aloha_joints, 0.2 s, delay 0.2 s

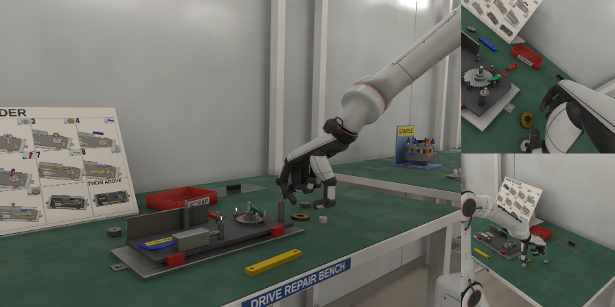R joints -31 -3 132 -21 17 19, 488 261 26, 0 1 -100, 92 39 0, 28, tips 23 32 155, 23 101 157, 9 61 105, -14 57 93, -30 55 85. Torso joints 367. Camera -282 726 259, 94 -33 -12, -33 -94 0
[-0.536, -0.054, 2.301, -0.369, 0.300, 0.325, 0.21, 0.023, 0.032, 0.155, 0.023, 0.101, 0.157, 0.009, 0.061, 0.105, -0.014, 0.057, 0.093, -0.030, 0.055, 0.085, 0.367]

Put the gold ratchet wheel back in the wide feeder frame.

[-0.639, -0.053, 2.298, -0.872, 0.472, 0.989, 0.21, 0.023, 0.031, 0.155, 0.023, 0.101, 0.157, 0.009, 0.061, 0.105, -0.014, 0.057, 0.093, -0.030, 0.055, 0.084, 0.367]
